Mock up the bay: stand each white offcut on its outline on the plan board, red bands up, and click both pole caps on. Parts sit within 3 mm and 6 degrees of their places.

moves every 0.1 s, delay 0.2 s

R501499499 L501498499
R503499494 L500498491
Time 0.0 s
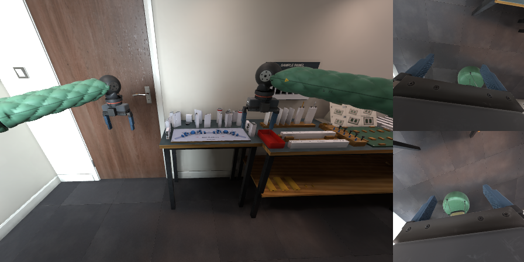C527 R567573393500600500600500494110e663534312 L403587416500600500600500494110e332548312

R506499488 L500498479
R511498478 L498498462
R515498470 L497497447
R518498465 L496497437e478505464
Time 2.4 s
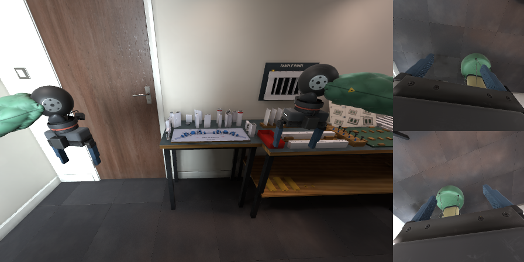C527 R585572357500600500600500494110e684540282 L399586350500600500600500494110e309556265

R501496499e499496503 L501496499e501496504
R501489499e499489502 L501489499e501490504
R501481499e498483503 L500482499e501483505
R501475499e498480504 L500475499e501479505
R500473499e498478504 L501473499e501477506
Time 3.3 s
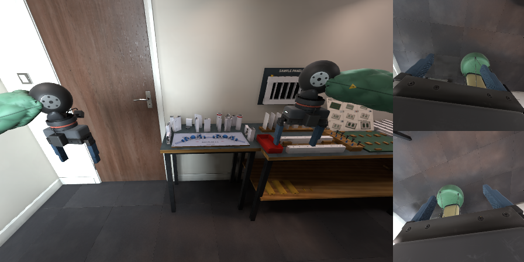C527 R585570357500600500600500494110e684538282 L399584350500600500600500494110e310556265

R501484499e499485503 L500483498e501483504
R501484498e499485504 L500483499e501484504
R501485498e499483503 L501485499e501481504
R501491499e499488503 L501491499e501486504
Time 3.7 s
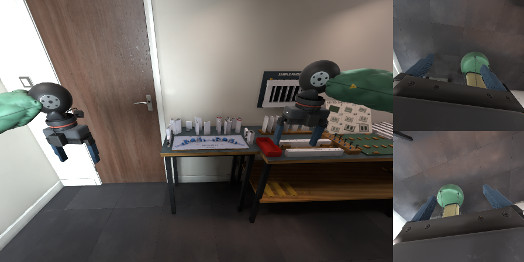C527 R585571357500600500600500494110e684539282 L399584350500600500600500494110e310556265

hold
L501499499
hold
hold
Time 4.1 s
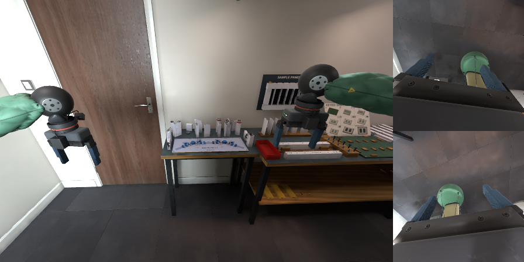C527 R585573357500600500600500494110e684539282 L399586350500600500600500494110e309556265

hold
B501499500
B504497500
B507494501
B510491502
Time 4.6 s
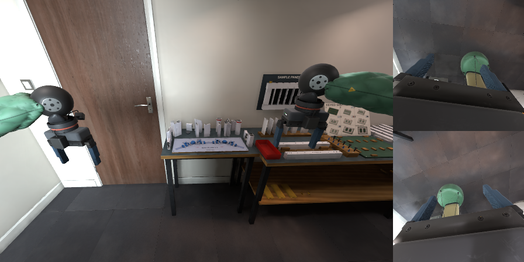C527 R585572357500600500600500494110e684539282 L399586350500600500600500494110e310556265

B514489502
B517487501
B520484502
B523481503
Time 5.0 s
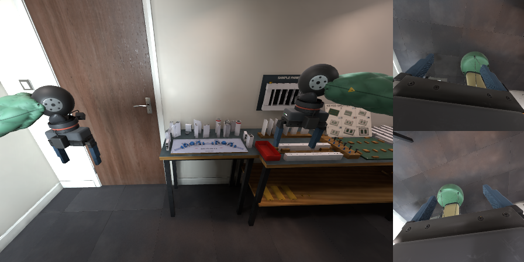C527 R586572358500600500600500494110e684539282 L400586350500600500600500494110e310556266

B526479503
B527477503
B530474503
B533472503
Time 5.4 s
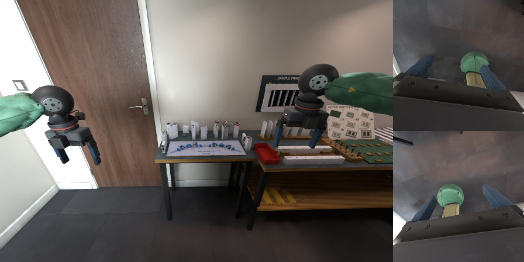C527 R586572358500600500600500494110e686539284 L399586350500600500600500494110e311556266

B536471504
B537470504
B539468504
B541467505
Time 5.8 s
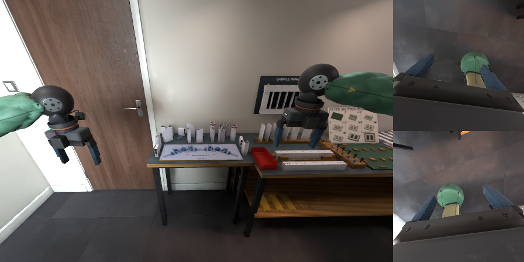C527 R585572358500600500600500494110e686539285 L399586350500600500600500494110e311556267

B542466505
B543465504
B544464505
B545463505
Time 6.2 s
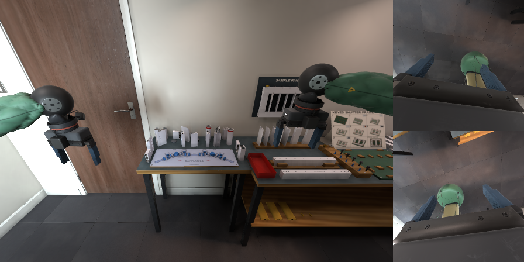C527 R585572357500600500600500494110e684539282 L399586350500600500600500494110e310556265

B546462505
B545463505
B545463505
B544464505
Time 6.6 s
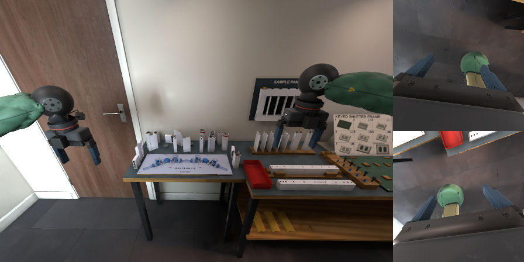C527 R585572357500600500600500494110e684539282 L399586350500600500600500494110e310556265

B545463505
B545463505
R501500500 B543465504
B542466504
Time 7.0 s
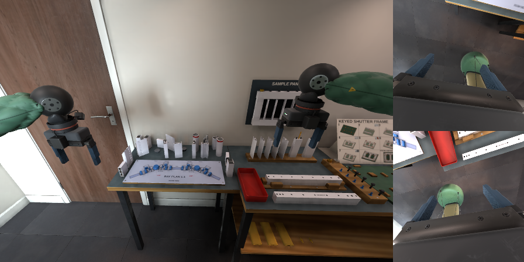C527 R585572357500600500600500494110e686539285 L399586350500600500600500494110e312556267

B541466505
B539468505
B537470504
B535471503
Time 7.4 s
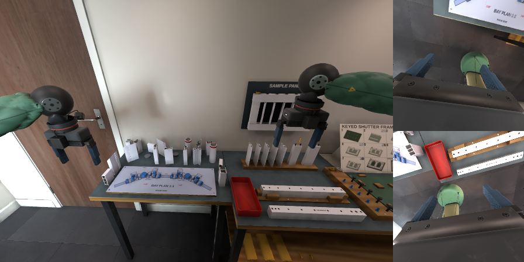C527 R585572357500600500600500494110e686539284 L399586349500600500600500494110e311556266

B533473504
B531475504
B528477503
B525479502
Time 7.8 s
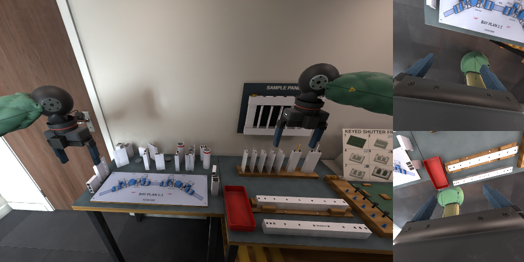C527 R585572357500600500600500494110e684539282 L399586349500600500600500494110e309556264

B522482502
B520484502
B517486502
B513489502
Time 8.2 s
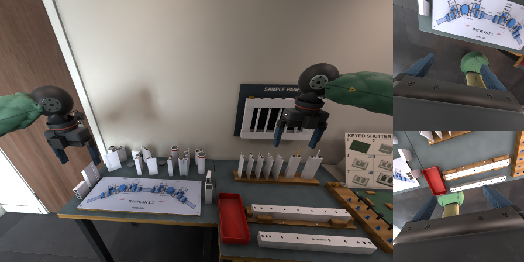C527 R585572357500600500600500494110e685539283 L399586349500600500600500494110e310556265

B511491501
B507494501
B504497501
hold
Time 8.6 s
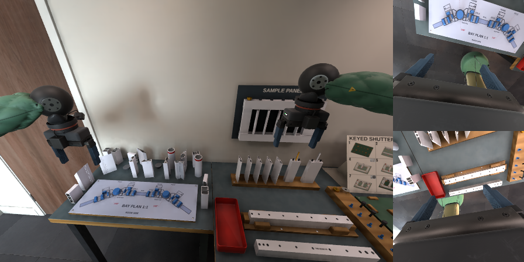C527 R585572357500600500600500494110e684539282 L399586349500600500600500494110e309556264

hold
hold
hold
hold
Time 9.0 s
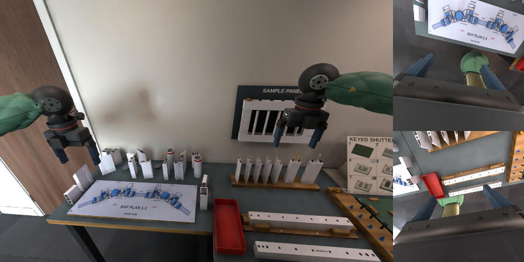C527 R585572357500600500600500494110e684539282 L399586349500600500600500494110e309556264

hold
hold
hold
L494506502500500500460
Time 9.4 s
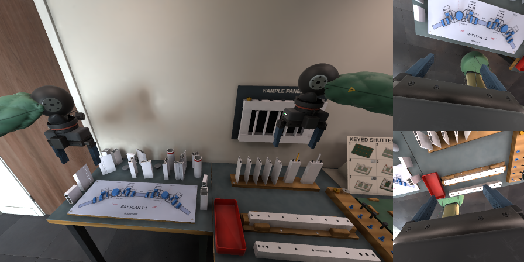C527 R585572357500600500600500494110e684539282 L399586350500600500600500494110e309556265

L485516506500501500460
L475526510500501500460
L466534513500501500460
L461536516501501500463
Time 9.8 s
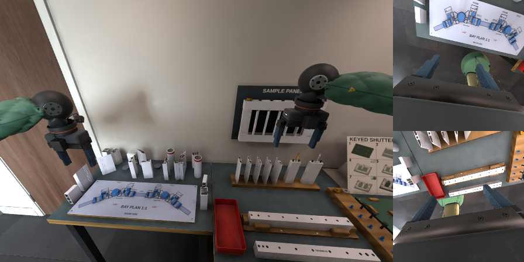C527 R585572357500600500600500494110e684539282 L395591352500600500600500493076e309557263

L459536517
L457536517
L457534518501501501500
L456533519
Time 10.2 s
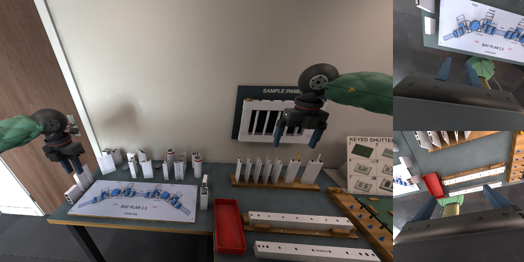C527 R585572357500600500600500494110e684539282 L375610360501600500600499492033e307562254

L456531519
L459526517
L465521515
L476514511
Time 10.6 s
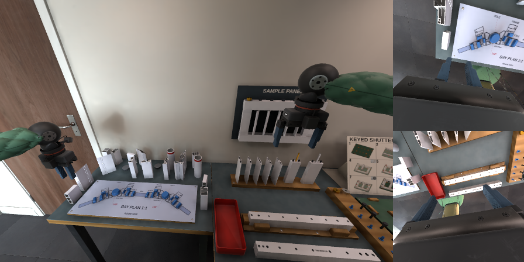C527 R585572357500600500600500494110e684539282 L358622367500600500600500491033e307563251

L486507506
L494502503
L499499500
hold
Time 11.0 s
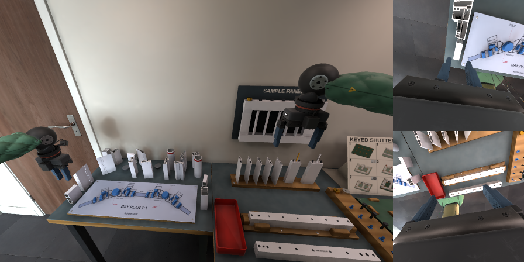C527 R585572357500600500600500494110e685539282 L348629372500600500600500491033e307563252

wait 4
L501498500
hold
hold
hold
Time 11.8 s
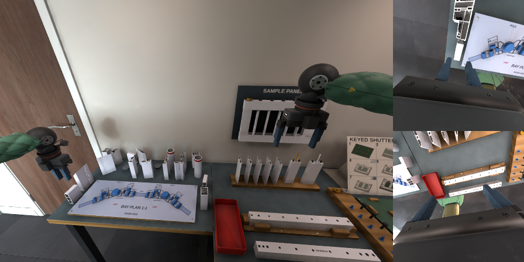C527 R585572357500600500600500494110e684539282 L348629372500600500600500491033e307563252

L501508499
L501519499
L501529499
L501534499500500500500
L501534499
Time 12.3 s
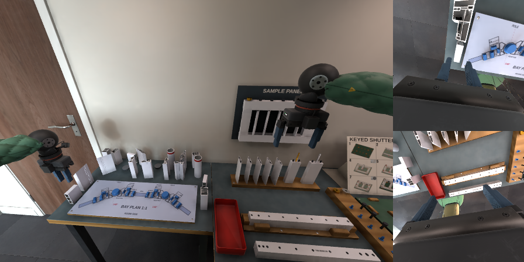C527 R585572357500600500600500494110e684539282 L348633372500600500600500491033e307564253

L501530499
L501521498
L501512498
L501504499
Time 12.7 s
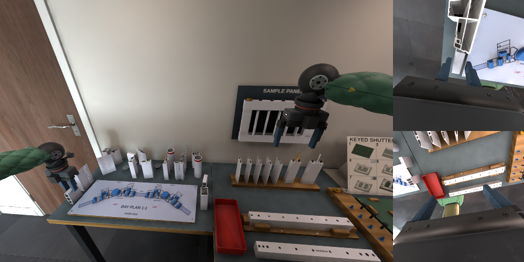C527 R585572357500600500600500494110e684539282 L348648372500600500600500491033e308565255

hold
hold
L501498499500500500481
hold
hold
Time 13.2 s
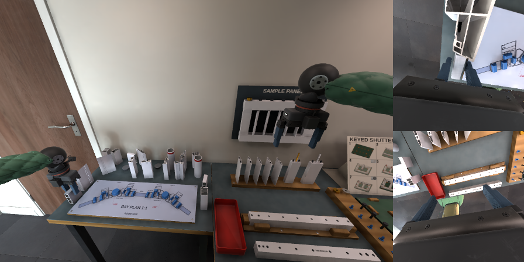C527 R585572357500600500600500494110e684539282 L348652372500600500600500491033e308565256

hold
L500498499500500500491
hold
L501498499
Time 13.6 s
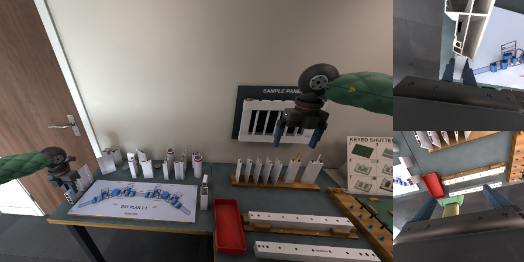C527 R585572357500600500600500494110e684539282 L348652372500600500600500491019e308565256

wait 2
L501485499500501500500
L501472499500503500500
L504464497500511500500
L508465496500521500500
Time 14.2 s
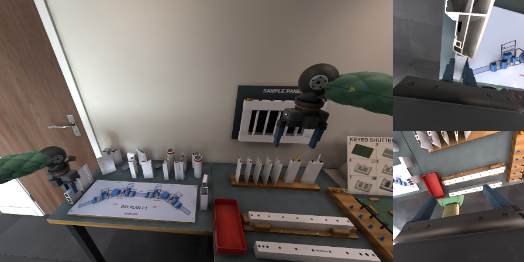C527 R585572357500600500600500494110e684539282 L348650372500600500600500490019e308565255

L512477494500532500500
L516491492500540500500
L519501490500543500500
L523504488500542500500
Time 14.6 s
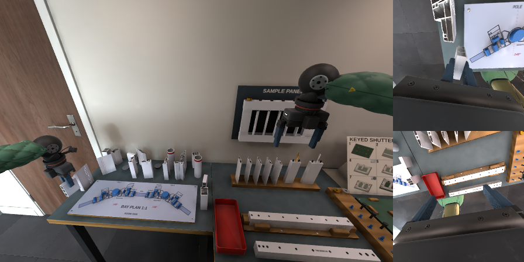C527 R585572357500600500600500494110e684539282 L351637370500600500592500461019e307564253

L526505487500533500500
L527505487500522500500
L522504489500511500500
L514502492500502500500
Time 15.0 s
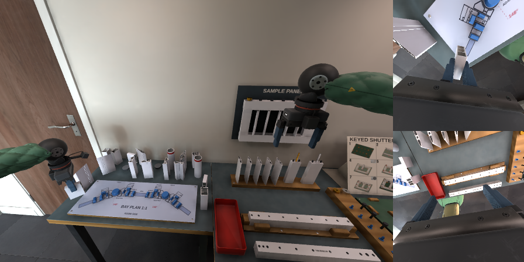C527 R585572357500600500600500494110e684539282 L362639365500600500552500415019e307564253

L508500495
hold
hold
hold
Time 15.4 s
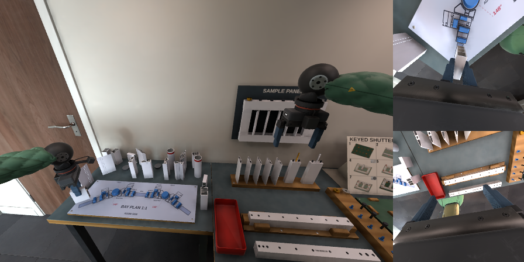C527 R585572357500600500600500494110e684539282 L367641363500600500548500412019e307564253

L501506499
L501515499
L500516499500499500500
L500512500
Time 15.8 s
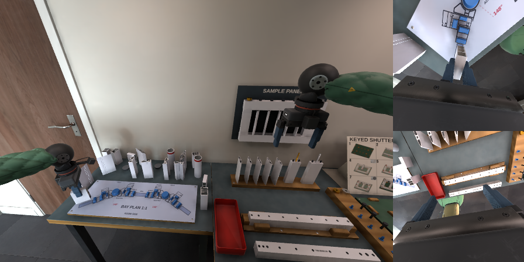C527 R585572357500600500600500494110e684539282 L367643363500600500548500412019e307564254

L501506499
hold
hold
hold
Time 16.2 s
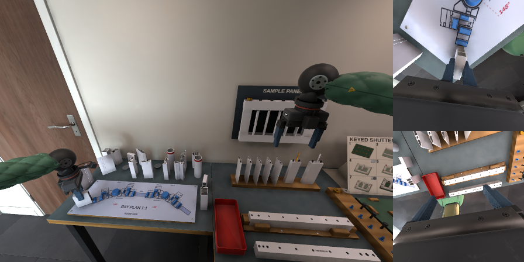C527 R585572357500600500600500494110e684539282 L367648363500600500548500413019e308565255

L500499500
L499500500500500500510
L499500500500500500509
hold
L501498499
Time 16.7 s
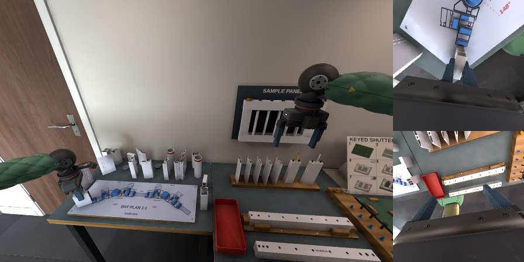C527 R585572357500600500600500494110e684539282 L367649363500600500548500413025e308565255

hold
hold
hold
hold
L501486499
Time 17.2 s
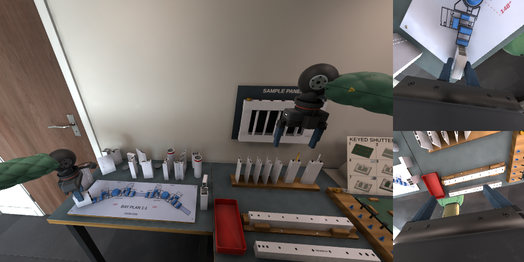C527 R585572357500600500600500494110e684539282 L367649363500600500548500413028e308565255

L501473499
L502459501500501500500
L505451504500503500538
L516456517500510500500
L526467530500516500500
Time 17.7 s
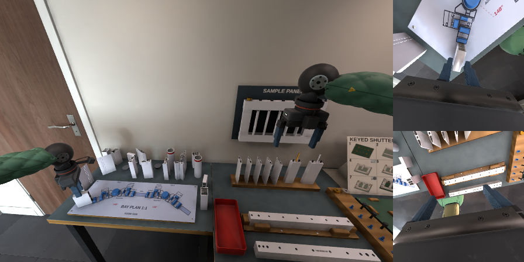C527 R585572357500600500600500494110e684539282 L367636364500600500548500412028e308564254

L533480539500518501500
L536490542500518501500e516501561
L538496544500516500500
L539498544501513500500
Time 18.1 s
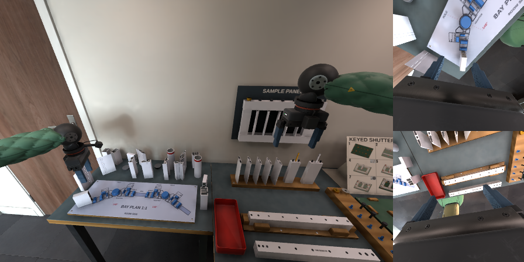C527 R585572358500600500600500494110e684539282 L376625375500600500529500404066e310565268

L541503546501511500500
L540505546501508500500
L537506543e530505554
L532506537501501500500e529504547
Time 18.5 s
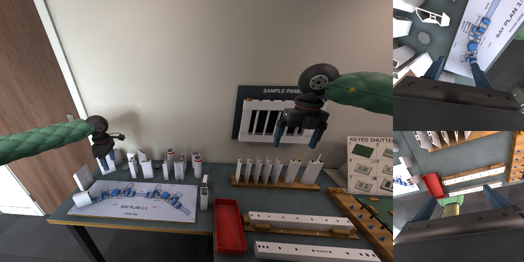C527 R585572357500600500600500494110e684539282 L393625395500600500509500400066e319566292

L524504527e523502535
L515502517
L507499508
hold
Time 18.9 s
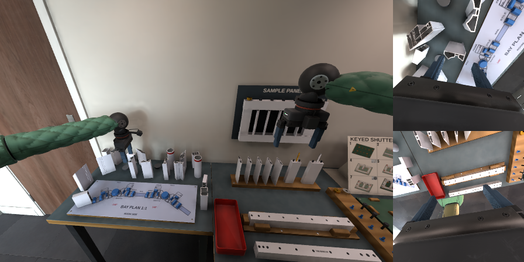C527 R585572357500600500600500494110e684539281 L406628411500600500505500400066e329567310

hold
hold
hold
L500499499
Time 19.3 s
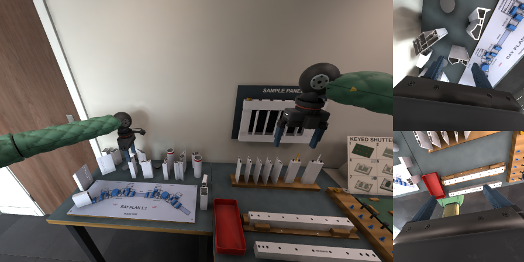C527 R585572356500600500600500494110e684539281 L408628413500600500505500400066e331567312

L499499499
hold
L499499499
hold
hold
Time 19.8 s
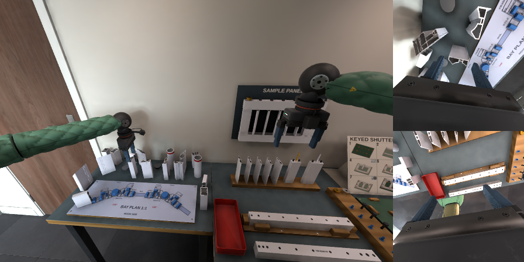C527 R585572357500600500600500494110e684539281 L408628413500600500505500400066e331567312

hold
L501512498
L501525498
L500526498
L500517499
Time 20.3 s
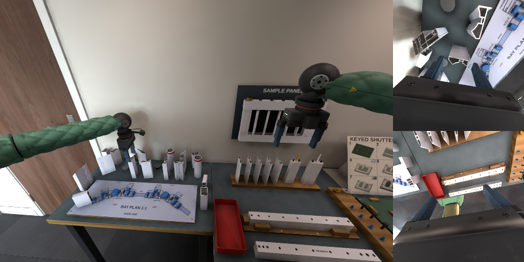C527 R585572357500600500600500494110e684539281 L408632413500600500505500400066e331569312

L500508499500500500500
hold
L501499499
L501499499500500500481
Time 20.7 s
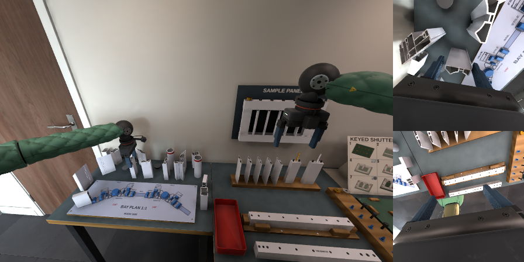C527 R585572356500600500600500494110e684539281 L408639413500600500505500400066e331571312

hold
hold
L500498499
hold
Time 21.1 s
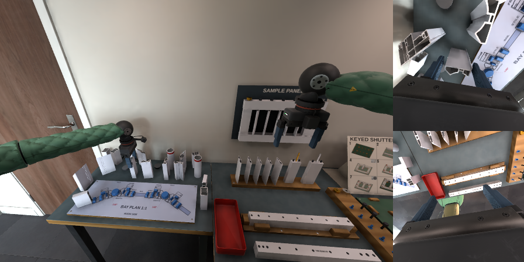C527 R585572357500600500600500494110e684539281 L408640413500600500505500400065e331571313

hold
L500498499500500500491
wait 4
L501498499
L501497499
hold
hold
hold
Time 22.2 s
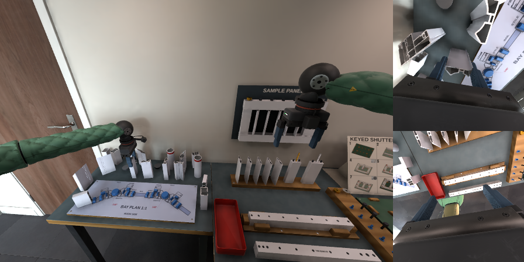C527 R585572357500600500600500494110e684539281 L408639413500600500505500400053e331571313

L500486498
L499472494500501500500
L498466481500504500500e493489491
L496467466500506500500e487488482
L494479452500506500500e482492473
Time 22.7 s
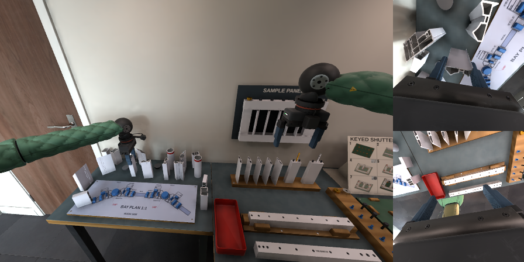C527 R585572356500600500600500494110e684539281 L408634412500600500505500400053e331570311

L492494444500506500500e480500466
L493502448499504500500e482502468
L494505456499502500500e486500473
L496507468
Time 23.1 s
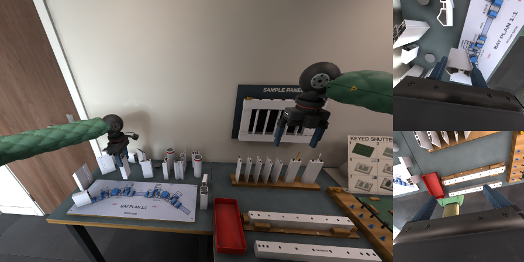C527 R585572356500600500600500494110e684539281 L405625394500600501496501400053e322566298

L498502482
L500501491
hold
hold
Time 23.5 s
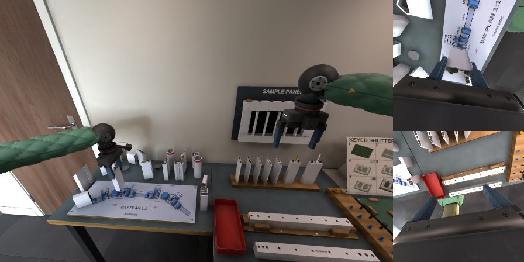C527 R585573357500600500600500494110e684539282 L403629380500600500494500400053e317567288

hold
L500507499
L500515499
L500517499
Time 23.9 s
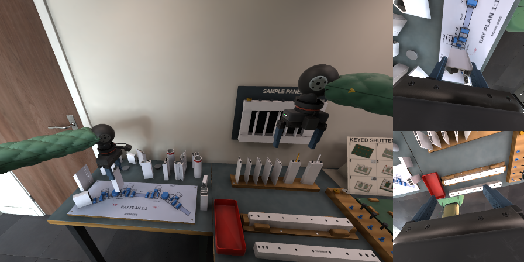C527 R585573357500600500600500494110e684539282 L403630380500600500494500400053e317567288

L500514499
L501507499
hold
hold
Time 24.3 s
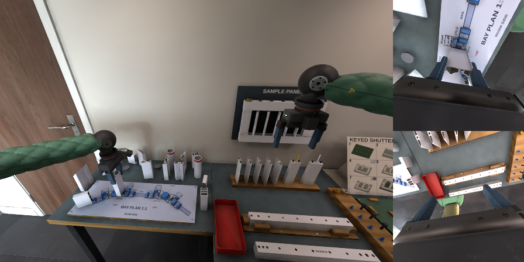C527 R585573357500600500600500494110e684539281 L403637379500600500494500400053e317569288

L500498499
hold
L500500499
L501501499500500500510
L501501499500500500509
hold
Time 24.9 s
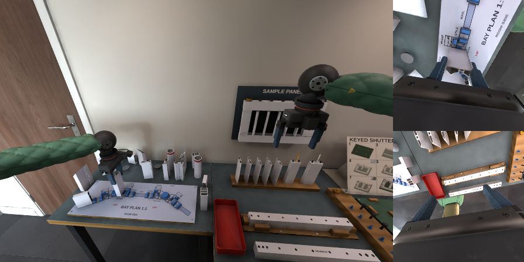C527 R585573357500600500600500494110e684539282 L403637380500600500494500400053e317569288

hold
hold
hold
L500486499
L500472499
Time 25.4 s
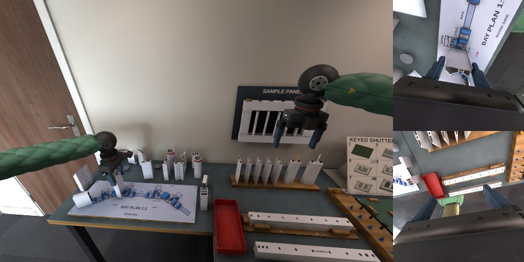C527 R585573357500600500600500494110e684539282 L403637380500600500494500400062e317569288

L501460500500498500500
L502455504500495499527e503490508
L505466516500484497500e506491515
L507481529500473495500
